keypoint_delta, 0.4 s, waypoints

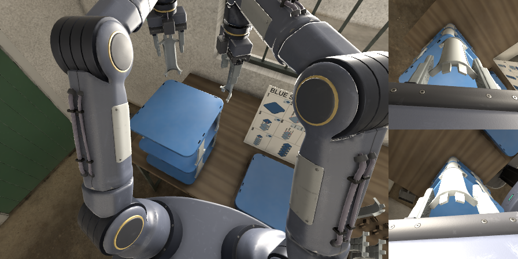R 107 387 461, 0 100 0, 26 0 -97, 67. L -80 385 568, 0 100 0, 97 0 25, 67. Base. Camera 834, 0 84 54, 100 0 0

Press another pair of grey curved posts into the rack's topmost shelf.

R502500501502500489498500507 L502500500491500498509500502 B501509518
